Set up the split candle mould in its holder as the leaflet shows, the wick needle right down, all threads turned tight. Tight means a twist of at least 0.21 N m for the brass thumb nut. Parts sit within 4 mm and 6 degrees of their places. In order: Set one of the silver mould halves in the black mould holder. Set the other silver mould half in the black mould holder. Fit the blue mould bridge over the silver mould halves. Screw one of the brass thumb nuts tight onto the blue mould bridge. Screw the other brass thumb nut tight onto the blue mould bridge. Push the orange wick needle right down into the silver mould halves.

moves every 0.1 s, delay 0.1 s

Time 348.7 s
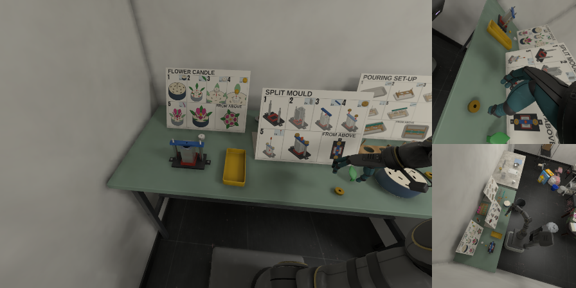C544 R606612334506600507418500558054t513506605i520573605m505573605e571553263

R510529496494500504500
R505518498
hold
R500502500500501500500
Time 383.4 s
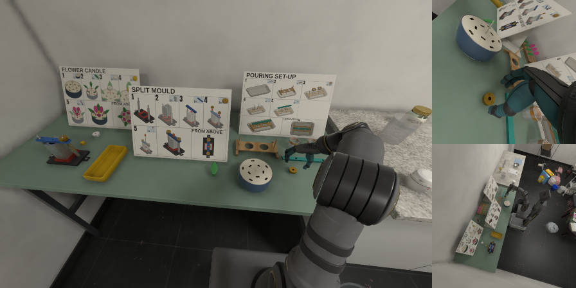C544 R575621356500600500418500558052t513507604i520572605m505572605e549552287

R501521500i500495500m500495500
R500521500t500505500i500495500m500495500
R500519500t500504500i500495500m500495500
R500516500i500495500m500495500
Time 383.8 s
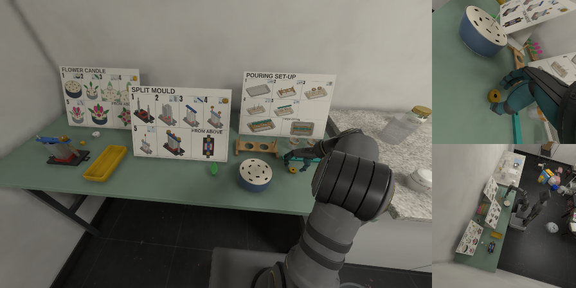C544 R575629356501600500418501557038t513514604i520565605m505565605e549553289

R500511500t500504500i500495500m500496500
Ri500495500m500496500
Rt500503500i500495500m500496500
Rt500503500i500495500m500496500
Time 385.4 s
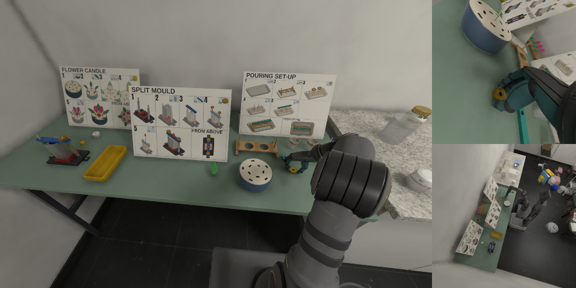C544 R575631356501600500418501557024t512519604i520556606m505556605e550554290

hold
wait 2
R497487501502500500500
R493474501504499500500
R483460502509498499500
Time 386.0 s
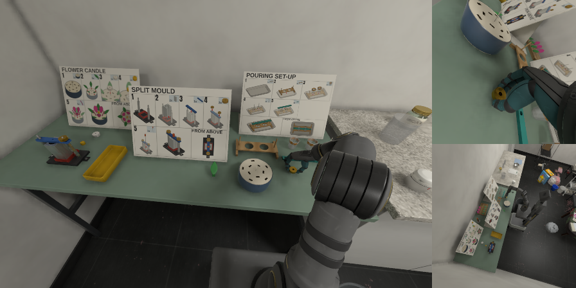C544 R574628356501600502418500557024t512520604i520556606m505556605e549552288

R474455503514497498500
R468453505517496497500t501511498i499493498m500496499
R467454507517495497500t502512498i499492498
R475460515514496497500t502513497i499491497m500495498
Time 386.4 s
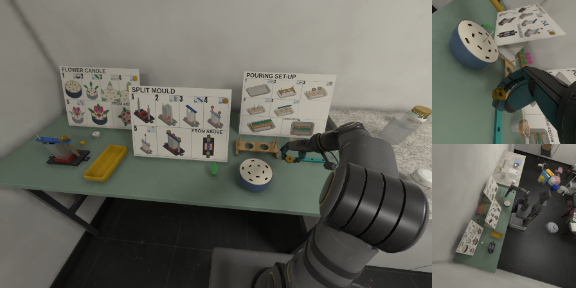C544 R564612358503598520415492552023t512520604i520556606m505555605e545547275

R483467523510496498500
R488475530507497499500
R486480530505497500500i499492498m500496499
R474485524503497501500
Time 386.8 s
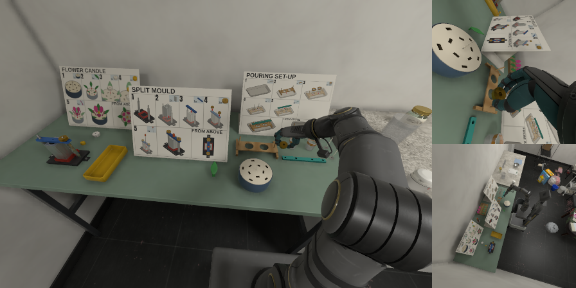C544 R558602367504595530413489548023t513520604i520555605m505555605e544547275

R460488516502496502500
R447489508502495503500
R440489504502495504500
R437488500501495504500
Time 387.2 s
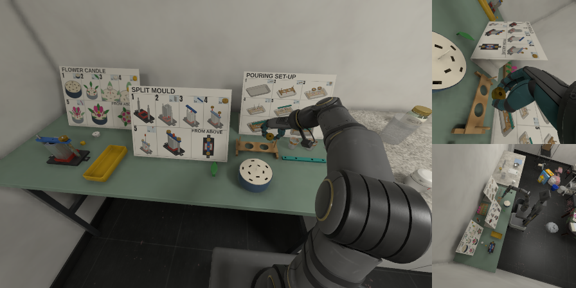C544 R542598371500595532411485543023t513520604i520556605m505555605e542547274

R438488497500495504500
R442489494500495503500
R448490492500496503500
R457492493501496503500
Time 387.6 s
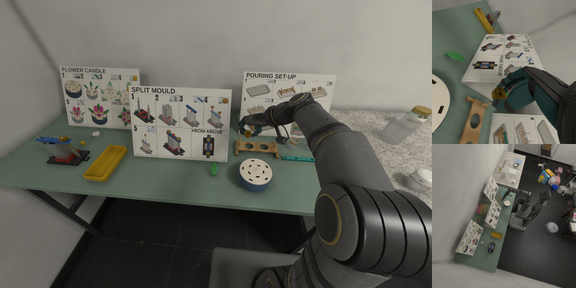C544 R523595369495595532409482538023t513520604i520556605m505555605e540546271

R467493494
R481496497
R492498498500499501500
R499499500
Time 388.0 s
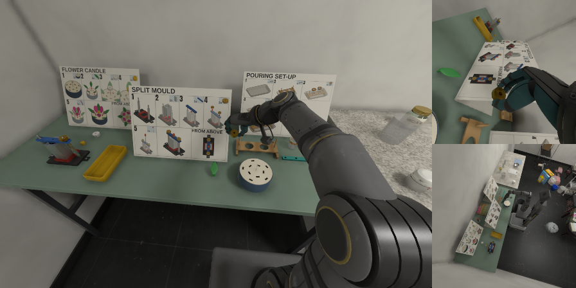C544 R512593367492594533409480536023t513520604i520556605m505555605e539545268

hold
hold
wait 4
B500501500
B500506500
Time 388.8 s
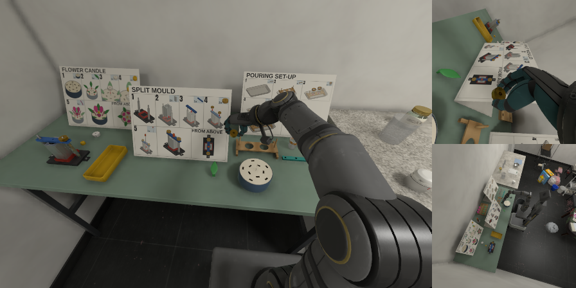C544 R512592367491594533409480535023t513520604i520556605m505555605e539545268

B500514500
R500500501 B500522499
B500529499
B500536499
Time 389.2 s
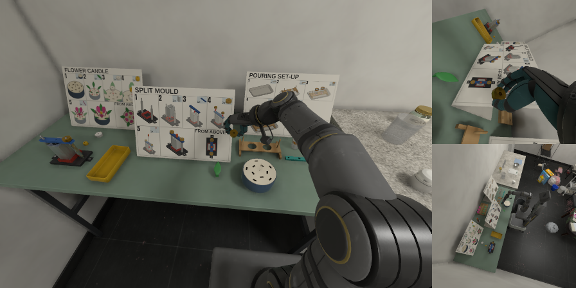C544 R512593367491594533409479535023t513520604i520556605m505555605e537545268

B500543499
B500549499
B500554498
B501559498
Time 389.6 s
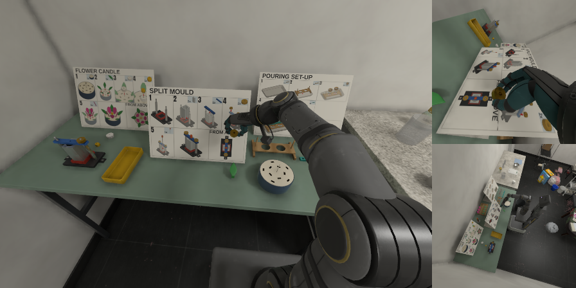C544 R512593368491594533409479535023t513520604i520556605m505555605e536545268

Ri498490497 B501563498
B500567498
R500499500 B500571498
B500573498
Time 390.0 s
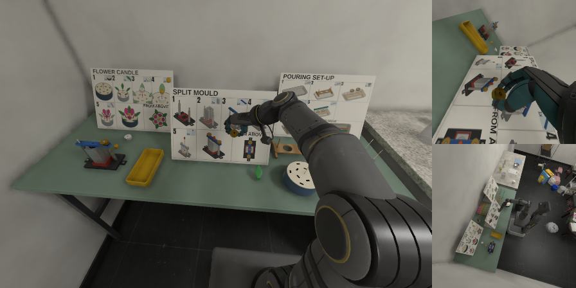C544 R512593368491594532409479535023t513520604i520556605m505555605e535545268

B500574498
B500575498
B501575498
B501574498
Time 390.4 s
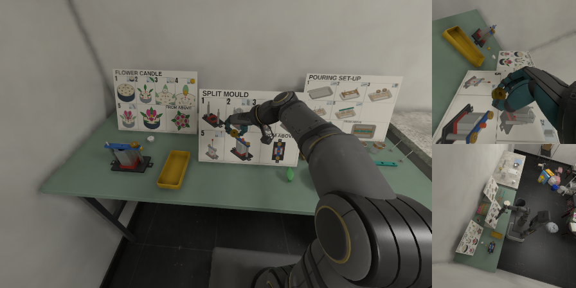C544 R512592368491594533409480535023t513520604i520556605m505555605e535545269

B500572498
B500569498
B500566498
B500562498
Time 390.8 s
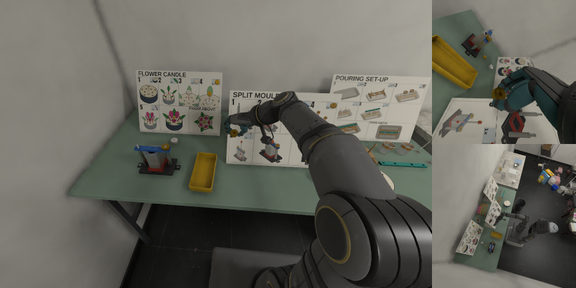C544 R512592368492594533409480535023t513520604i520556605m505555605e536545268

B500558499
B500553499
B500547499
B501541499
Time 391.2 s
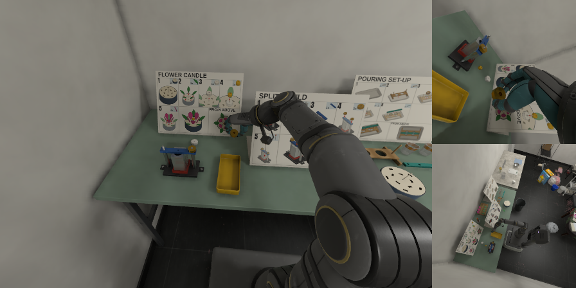C544 R512592367492594532409480535023t513520604i520556605m505555605e538545268

B501534499
B500527499
B500519499
B500512499
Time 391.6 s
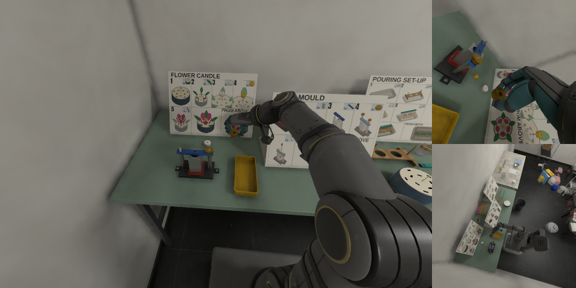C544 R513592367492594532409480535023t513520604i520556605m505555605e540545268

hold
hold
hold
hold
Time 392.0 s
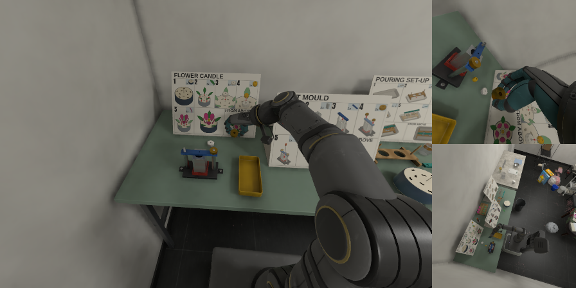C544 R512592368491594533409480535023t513520604i520556605m505555605e539545268

R498500500
R488500498498499500500
R474500495497497499500
R459501492495495499500
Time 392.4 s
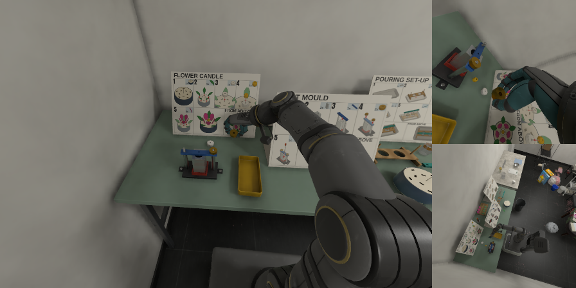C544 R510592367491595531408480535023t513520604i520556605m505555605e539545268

R449502489495494499500
R444502488493494499500
R442501488492494498500
R442501489489494496500
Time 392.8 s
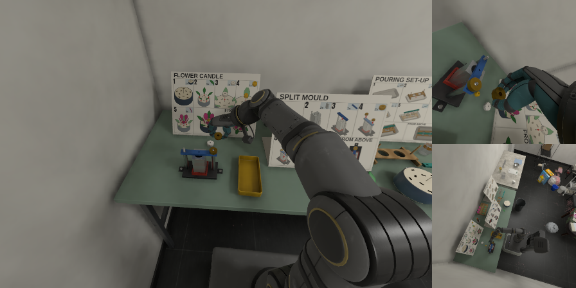C544 R493593363491597524406484530023t513520604i520556605m505555605e537546271

R443502489487494495500
R448503491486495494500
R456504492487495494500
R468507494490497495500
